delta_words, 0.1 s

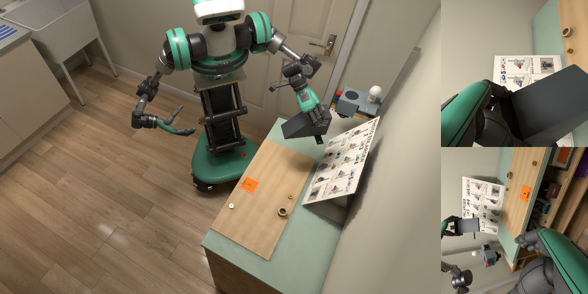R -191 962 866, 86 -16 48, 46 65 -60, 96, tips 15 -12 123, 21 106 124, 4 106 125, -13 107 122, -28 104 102. L 345 914 813, 49 87 4, -10 1 100, 74, tips 14 -5 126, 21 -95 127, 4 -92 125, -13 -92 121, -27 -95 107. Base. Camera 2064, -3 81 59, 100 4 0

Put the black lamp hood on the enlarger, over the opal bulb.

R right 0t500500500i500500500 L right 31 up 29 away 37 cw 3 close 15t501468498i499517501m500511499r501505501l500500500 B500500500
